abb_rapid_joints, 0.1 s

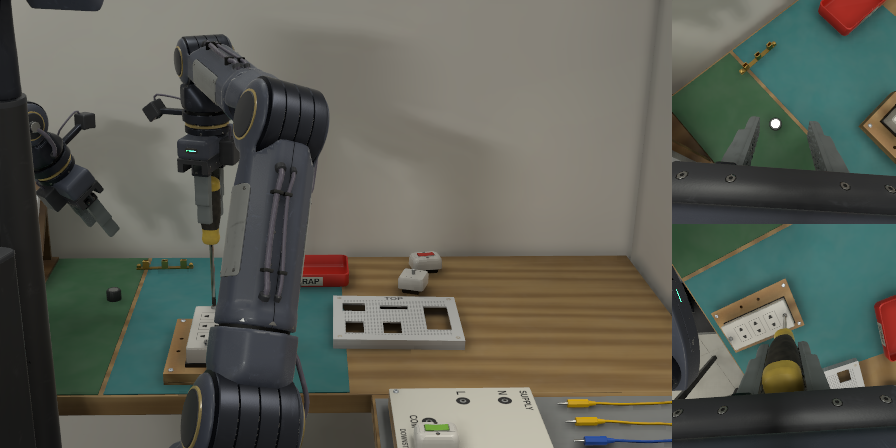R joints -34 38 6 63 -19 93 130, 465 24 205, -1 0 -100, 100 2 -1, 29. L joints 64 23 79 102 139 -49 -3, 511 240 144, 49 -25 -84, -45 -89 0, 50. Torso joints 394. Base. Camera -839 -609 726, 89 30 -35, 32 -95 0
T_ROB_R: MoveAbsJ [-34.3,38.0,6.5,62.9,-18.9,93.1,129.9], vmax, fine, tool0;
T_ROB_R: g_MoveTo 28.9;
T_ROB_L: MoveAbsJ [64.2,23.4,78.8,102.1,138.9,-48.8,-3.5], vmax, fine, tool0;
T_ROB_L: g_MoveTo 50.4;
Set_torso [393.8];
Set_base [0.0,0.0,0.0];

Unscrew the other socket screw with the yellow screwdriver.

T_ROB_R: MoveAbsJ [-32.3,38.3,10.1,63.4,-21.1,93.0,116.1], vmax, fine, tool0;
T_ROB_R: g_MoveTo 0.0;
T_ROB_L: MoveAbsJ [64.1,23.5,78.7,102.2,138.8,-48.7,-3.4], vmax, fine, tool0;
